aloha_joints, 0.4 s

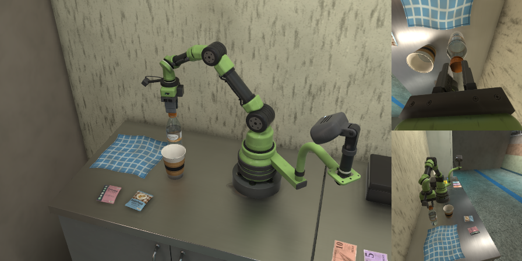R joints 57 37 83 -20 71 -42, 195 -306 1082, 0 0 -100, -58 -82 0, 22. Camera 649 939 1867, -33 -76 -56, -90 42 -3
[1.002, 0.644, 1.441, -0.346, 1.242, -0.731, 0.24]

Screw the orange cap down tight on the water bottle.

[1.002, 0.654, 1.455, -0.336, 1.213, -0.721, 0.24]
